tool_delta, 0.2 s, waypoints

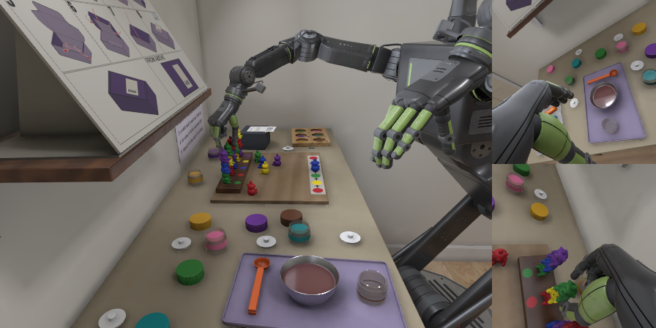R -80 325 990, 4 100 1, -75 4 -66, 22, tips 15 21 124, 15 72 125, 7 44 68, -10 41 62, -22 40 56. L 248 185 477, 0 100 0, 99 0 15, 96, tips 15 12 123, 21 -106 124, 4 -106 125, -13 -107 122, -28 -104 102. Base. Camera 458, -2 37 93, 100 6 0

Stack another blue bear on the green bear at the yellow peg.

R500500499500500500501t500499500i500500500m499500505r500501502l501499502 L500500500500500500500 B500500500
